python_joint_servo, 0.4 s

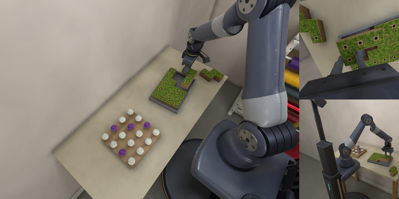R joints 35 49 86 0 45 -41, 447 -269 96, 0 0 -100, -10 99 0, 38. Torso joints 540. Base. Camera 228 332 770, 33 -40 -86, -78 -63 -1
arm.servo_j([0.608, 0.849, 1.506, -0.001, 0.782, -0.709])
arm.gripper.move(0.038)
torso.move(0.540)
base.move(0.000, 0.000, 0.000)

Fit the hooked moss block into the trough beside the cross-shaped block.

arm.servo_j([0.608, 0.859, 1.518, 0.004, 0.763, -0.748])
arm.gripper.move(0.028)
